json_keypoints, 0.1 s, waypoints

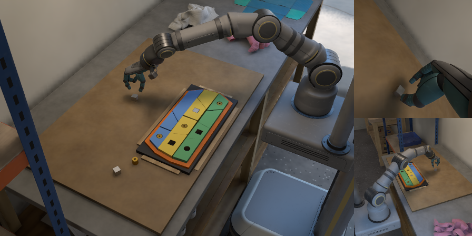R 613 299 909, 0 0 -100, 98 18 0, 17, tips 12 19 104, 13 60 106, 5 36 62. Base. Camera -33 1183 1798, 34 -64 -69, -88 -48 1
{"arm": {"points": [612.9, 299.3, 1028.7, 594.8, 296.1, 908.7, 630.9, 302.5, 908.7], "thumb": [12.3, 18.7, 104.3], "index": [13.0, 59.7, 105.6], "middle": [4.8, 36.2, 62.1]}, "base": [0.0, 0.0, 0.000]}

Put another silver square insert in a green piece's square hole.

{"arm": {"points": [614.0, 298.6, 1008.9, 596.2, 296.8, 888.8, 632.2, 303.4, 889.0], "thumb": [12.6, 19.4, 105.1], "index": [12.9, 59.5, 105.6], "middle": [4.7, 36.3, 62.3]}, "base": [0.0, 0.1, 0.000]}
